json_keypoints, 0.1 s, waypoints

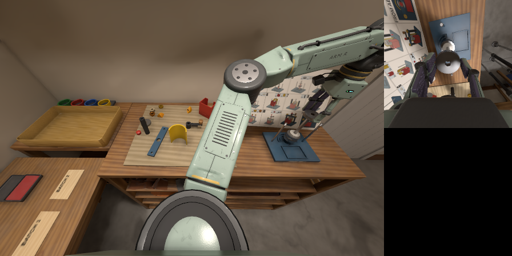R 605 -471 1006, 0 0 -100, -98 20 0, 54. Base. Head 0 49. Camera 234 0 1338, 66 0 -75, 0 -100 0
{"arm": {"points": [605.7, -471.4, 1126.5, 641.5, -478.4, 1006.3, 568.9, -463.5, 1006.6]}, "base": [0.0, 0.0, 0.000], "head": [0.002, 0.848]}

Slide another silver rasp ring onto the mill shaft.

{"arm": {"points": [605.9, -470.9, 1124.4, 637.2, -477.5, 1004.3, 573.3, -464.5, 1004.6]}, "base": [-0.7, -0.3, 0.000]}
